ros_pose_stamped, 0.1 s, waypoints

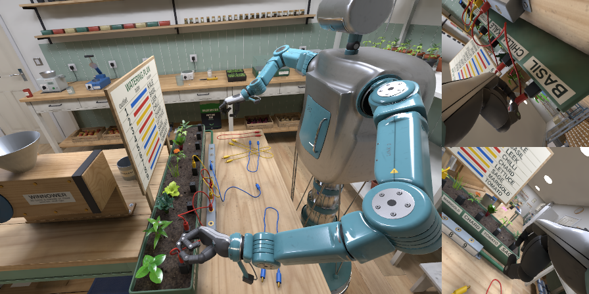R 442 -334 175, 36 0 -93, 93 0 36, 12, tips 17 28 106, 18 66 108, 6 44 74. L 613 416 147, 91 42 -2, -42 91 -2, 0, tips 13 -42 105, 18 -57 108, 6 -45 63. Base. Camera 479 717 652, 1 -84 -54, -100 3 -7
right_pose: {position: {x: 0.4419, y: -0.3335, z: 0.1754}, orientation: {x: 0.695, y: 0.695, z: 0.130, w: 0.131}}
right_gripper: {position: 0.0121}
right_thumb: {thumb_x: 0.0174, thumb_y: 0.0276, thumb_z: 0.1065}
right_index: {index_x: 0.0177, index_y: 0.0659, index_z: 0.1080}
right_middle: {middle_x: 0.0062, middle_y: 0.0436, middle_z: 0.0742}
left_pose: {position: {x: 0.6128, y: 0.4163, z: 0.1467}, orientation: {x: -0.159, y: 0.695, z: 0.145, w: 0.686}}
left_gripper: {position: 0.0000}
left_thumb: {thumb_x: 0.0134, thumb_y: -0.0425, thumb_z: 0.1051}
left_index: {index_x: 0.0183, index_y: -0.0572, index_z: 0.1085}
left_middle: {middle_x: 0.0064, middle_y: -0.0446, middle_z: 0.0629}
base: {forward: 0.0000, left: 0.0000, turn_left: 0.000}

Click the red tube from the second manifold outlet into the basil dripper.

right_pose: {position: {x: 0.4434, y: -0.3325, z: 0.1754}, orientation: {x: 0.696, y: 0.695, z: 0.127, w: 0.125}}
right_gripper: {position: 0.0124}
right_thumb: {thumb_x: 0.0170, thumb_y: 0.0268, thumb_z: 0.1070}
right_index: {index_x: 0.0176, index_y: 0.0660, index_z: 0.1081}
right_middle: {middle_x: 0.0062, middle_y: 0.0436, middle_z: 0.0743}
left_pose: {position: {x: 0.6087, y: 0.4175, z: 0.1203}, orientation: {x: -0.153, y: 0.709, z: 0.147, w: 0.673}}
left_thumb: {thumb_x: 0.0215, thumb_y: -0.0631, thumb_z: 0.0893}
left_index: {index_x: 0.0244, index_y: -0.0330, index_z: 0.0904}
left_middle: {middle_x: 0.0065, middle_y: -0.0443, middle_z: 0.0635}
base: {forward: 0.0004, left: 0.0003, turn_left: 0.000}
